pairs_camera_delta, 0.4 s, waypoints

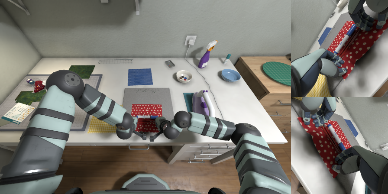R 77 179 710, 1 61 79, -22 -77 60, 13, tips 12 27 105, 18 52 105, 3 52 106, -11 52 102. L -63 177 711, 1 61 79, -12 78 -61, 14, tips 12 -27 105, 17 -53 106, 3 -54 106, -10 -52 102. Base. Head 0 52. Camera 815, 0 -61 -79

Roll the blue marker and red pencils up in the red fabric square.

R: position x=+0 y=-4 z=-6 rotation rx=+1.1 ry=-0.4 rz=-0.1 grip=+1 thumb thumb_x=+0 thumb_y=-1 thumb_z=+0 index index_x=+0 index_y=+0 index_z=+0 middle middle_x=+0 middle_y=+1 middle_z=+0 ring ring_x=+0 ring_y=+1 ring_z=+0 | L: position x=+0 y=-4 z=-7 rotation rx=+1.1 ry=+0.7 rz=+0.6 grip=-1 thumb thumb_x=+0 thumb_y=+1 thumb_z=-1 index index_x=+0 index_y=+1 index_z=-1 middle middle_x=+1 middle_y=+1 middle_z=-1 ring ring_x=+0 ring_y=-1 ring_z=+0 | base forward=+0 left=+0 turn_left=+0.0
